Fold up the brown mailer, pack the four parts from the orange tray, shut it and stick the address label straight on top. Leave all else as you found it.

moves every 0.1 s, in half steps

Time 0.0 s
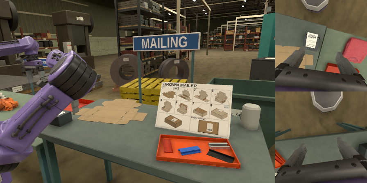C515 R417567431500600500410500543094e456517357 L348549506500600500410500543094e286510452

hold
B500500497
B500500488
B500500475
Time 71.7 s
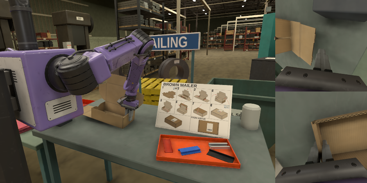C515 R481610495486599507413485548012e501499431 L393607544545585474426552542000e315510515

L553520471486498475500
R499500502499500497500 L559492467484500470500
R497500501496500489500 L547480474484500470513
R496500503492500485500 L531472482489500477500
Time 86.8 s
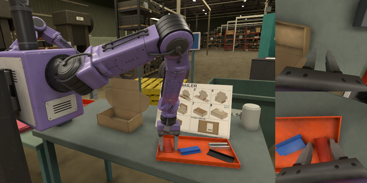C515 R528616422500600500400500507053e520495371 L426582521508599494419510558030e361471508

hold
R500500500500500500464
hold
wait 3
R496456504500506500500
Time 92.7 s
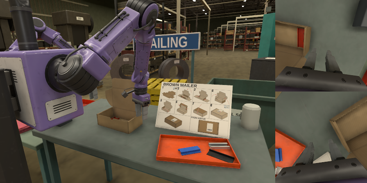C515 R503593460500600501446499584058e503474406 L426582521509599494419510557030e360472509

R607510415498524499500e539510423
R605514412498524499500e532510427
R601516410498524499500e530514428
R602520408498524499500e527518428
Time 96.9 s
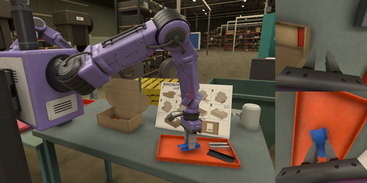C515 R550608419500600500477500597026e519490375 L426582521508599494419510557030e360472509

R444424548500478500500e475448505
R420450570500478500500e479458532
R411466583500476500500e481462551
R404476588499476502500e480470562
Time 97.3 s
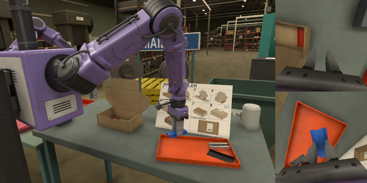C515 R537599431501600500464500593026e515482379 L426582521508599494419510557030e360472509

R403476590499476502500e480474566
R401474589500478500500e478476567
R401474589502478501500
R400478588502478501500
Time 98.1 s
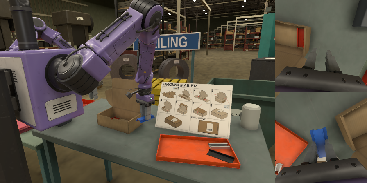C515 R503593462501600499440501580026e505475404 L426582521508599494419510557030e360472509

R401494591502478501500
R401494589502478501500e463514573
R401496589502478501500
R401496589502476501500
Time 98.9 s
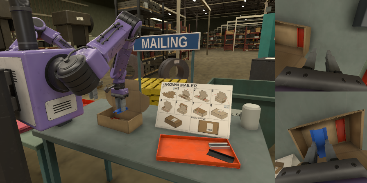C515 R469592492501600499421501561026e490482431 L426582521508599494419510557030e360472509

R439546554502486501500
R466578532
R486598515
R501604503
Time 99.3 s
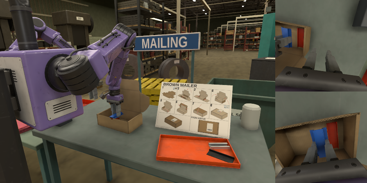C515 R463606498500600500418500557026e484492440 L426582521509599494419510557030e360472509

R503592499e495564527
R499560502
R493530505
R492506507
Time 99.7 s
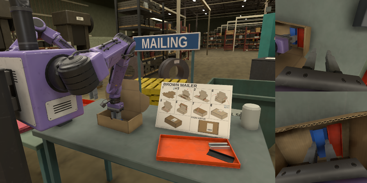C515 R462616499500600500418500557026e483501444 L426582521508599494419510557030e360472509

R495500502
hold
hold
hold
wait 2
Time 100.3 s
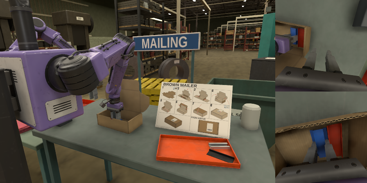C515 R462616499500600500418500557026e482501444 L426582521508599494419510557030e360472509

R500500500500500500510
R500500500500500500508
hold
hold
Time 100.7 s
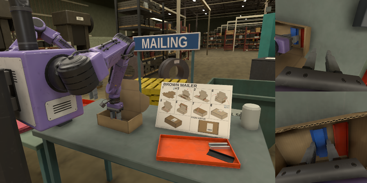C515 R462616499500600500418500557034e482501444 L426582521509599494419510557030e360472509

R500474500
R500428500
R504388497
R510374489500498500500e521420454
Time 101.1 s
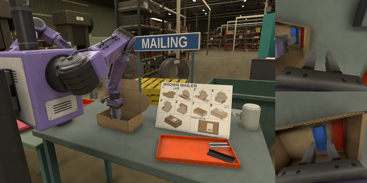C515 R462607499500600500418500557034e483494441 L426582521508599494419510557030e360472509

R531396473500490500500
R561434450499478502500
R589470430497466501500
R607492417497460501500e582484421
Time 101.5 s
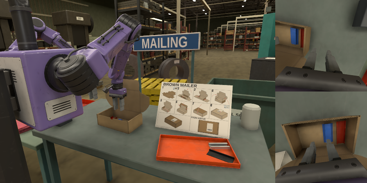C515 R470593492500600500412500548034e491484431 L426582521509599494419511557030e360472509

R613500413498460499500e584494412
R613502409500460500500e583500405
R613504409500460500500e577506400
R612502411498458499500e570510396
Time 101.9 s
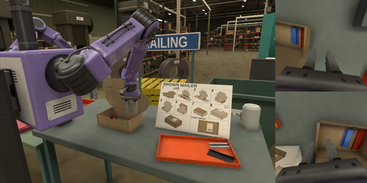C515 R487593479500600501404499529034e505483415 L426582521509599494419510557030e360472509

R612504411498460499500e563518393
R612504411498460499500e556522389
R613504409498460499522e548526386
R613506409498460499500e539530387
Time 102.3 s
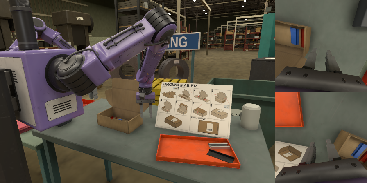C515 R509593462499600500400499501048e516487395 L426582521509599494419510557030e360472509

R615508410499460497500e531538388
R615514410499460497500e524546394
R613514409499460497500
R613516409498460499500
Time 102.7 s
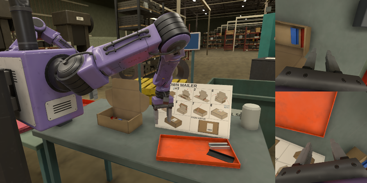C515 R528595446500600500403500477056e521494376 L426582521509599494419510557030e360472509

R613514409498460499500
R615514410498458499500e500554420
R615514410498460499500
R615514410498460499500
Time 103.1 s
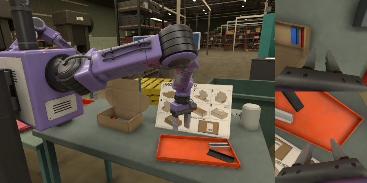C515 R547598431499600500411500454056e521503361 L426582521509599494419510557030e360472509

R614514407498460499500
R614514407499460497500
R613514409499460497500
R615514410499460497500
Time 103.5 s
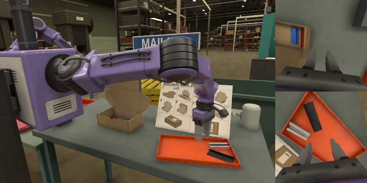C515 R566600415499600500425500434056e520510355 L426582521509599494419510557030e360472509

R595510427499466497500
R559504454
hold
hold
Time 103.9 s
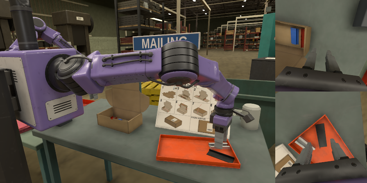C515 R578602406500600500435500424056e520511356 L426582521508599494419510558030e360472509

R500498500500500500500
hold
R502500501
hold
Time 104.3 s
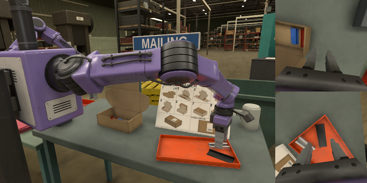C515 R578601406500600500435500424056e520511356 L426582521509599494419510557030e360472509

hold
R506532505500504500500e510508525
R513562509498508499463
R513584509498508499500
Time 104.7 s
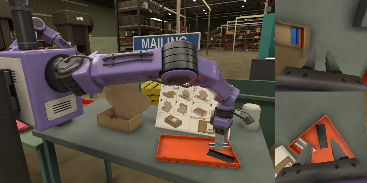C515 R579606406500600500434500425048e522512360 L426582521509599494419510558030e360472509

R510574507
R503548504
R500522500
hold
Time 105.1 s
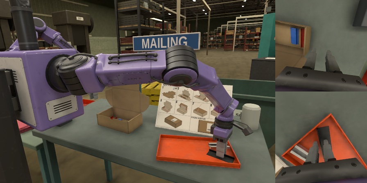C515 R580616407500600499432500426019e524514366 L426582521508599494419510557030e360472509

hold
hold
R500500500500500500481
R500500500
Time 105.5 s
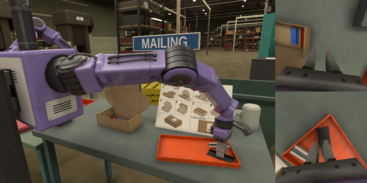C515 R580616407500600500432500426014e524514366 L426582521508599494419510557030e360472509

hold
hold
hold
hold
R496456504500512500500
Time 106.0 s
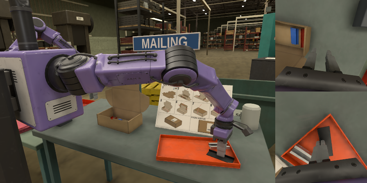C515 R580616407500600500432500426001e524514366 L426582521508599494419510557030e360472509

R487420512500526500500
R463408529500536500500
R436430548500538500500e487472464
R410458567500538500500
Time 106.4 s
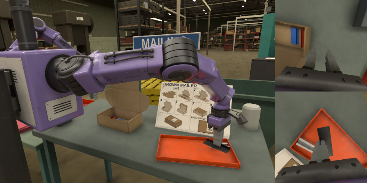C515 R575603411500600500421500439001e521509360 L426582521508599494419510558030e360472509

R400474579500538500500
R393482583499538502500
R391484584501538503500
R391482584501538503500e500458540
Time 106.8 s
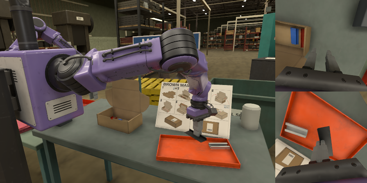C515 R558600425500600500409500458001e521503362 L426582521508599494419510557030e360472509

R389482583502538501500e499458551
R389484583500540500500e497454564
R391484584500538500500e494450575
R390484586499538502500e492452583
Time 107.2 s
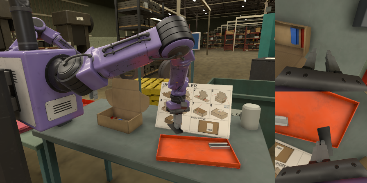C515 R542597437501600500402501478001e520495372 L426582521508599494419510557030e360472509

R390484586501538503500
R390484586501538503500
R391484584502538501500
R390486586502538501500e465464601
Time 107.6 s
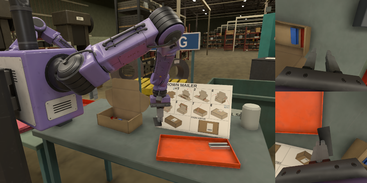C515 R523595452500600499400500500001e517487388 L426582521508599494419510558030e360472509

R390490586502538501500e459470600
R390492586502538501500e453478602
R392494587500538500500e446480603
R392494587502538501500e441486600
